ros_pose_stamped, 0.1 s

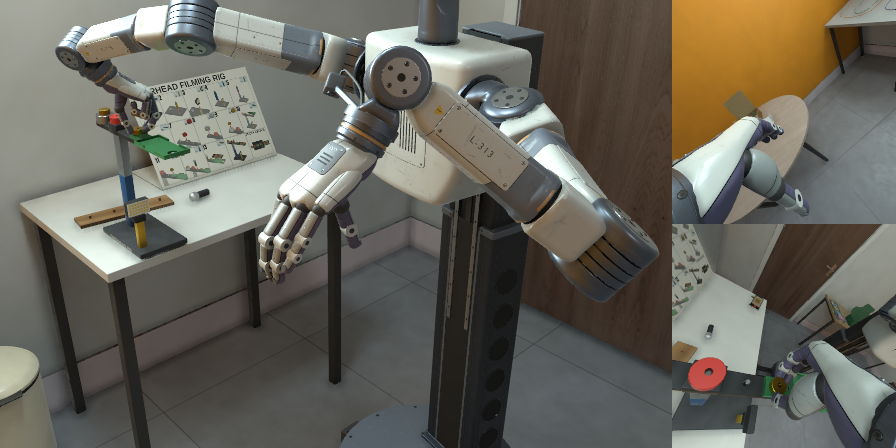R 431 -587 304, 0 -1 -100, -98 18 0, 17, tips 14 28 124, 23 62 125, 6 59 125, -10 40 57, -21 40 52. L 520 348 433, 0 0 -100, -100 0 0, 96, tips 15 12 123, 21 -106 124, 4 -106 125, -13 -107 122, -28 -104 102. Base. Camera 896 992 841, -48 -76 -45, -84 54 0
right_pose: {position: {x: 0.4307, y: -0.5874, z: 0.3044}, orientation: {x: 0.639, y: -0.769, z: 0.001, w: 0.004}}
right_gripper: {position: 0.0174}
right_thumb: {thumb_x: 0.0143, thumb_y: 0.0281, thumb_z: 0.1241}
right_index: {index_x: 0.0233, index_y: 0.0617, index_z: 0.1254}
right_middle: {middle_x: 0.0061, middle_y: 0.0594, middle_z: 0.1248}
right_ring: {ring_x: -0.0100, ring_y: 0.0405, ring_z: 0.0572}
right_little: {little_x: -0.0213, little_y: 0.0405, little_z: 0.0518}
left_pose: {position: {x: 0.5196, y: 0.3478, z: 0.4326}, orientation: {x: 0.707, y: -0.707, z: 0.000, w: 0.000}}
left_gripper: {position: 0.0960}
left_thumb: {thumb_x: 0.0151, thumb_y: 0.0120, thumb_z: 0.1231}
left_index: {index_x: 0.0211, index_y: -0.1057, index_z: 0.1242}
left_middle: {middle_x: 0.0040, middle_y: -0.1062, middle_z: 0.1253}
left_ring: {ring_x: -0.0125, ring_y: -0.1069, ring_z: 0.1215}
left_little: {little_x: -0.0281, little_y: -0.1044, little_z: 0.1022}
base: {forward: 0.0000, left: 0.0000, turn_left: 0.000}

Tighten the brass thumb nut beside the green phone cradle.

right_pose: {position: {x: 0.4307, y: -0.5887, z: 0.3044}, orientation: {x: 0.635, y: -0.772, z: 0.001, w: -0.001}}
right_gripper: {position: 0.0027}
right_thumb: {thumb_x: 0.0173, thumb_y: 0.0391, thumb_z: 0.1221}
right_index: {index_x: 0.0224, index_y: 0.0537, index_z: 0.1234}
right_middle: {middle_x: 0.0061, middle_y: 0.0554, middle_z: 0.1238}
right_ring: {ring_x: -0.0104, ring_y: 0.0408, ring_z: 0.0565}
right_little: {little_x: -0.0210, little_y: 0.0407, little_z: 0.0517}
left_pose: {position: {x: 0.5196, y: 0.3472, z: 0.4329}, orientation: {x: 0.707, y: -0.707, z: 0.000, w: 0.000}}
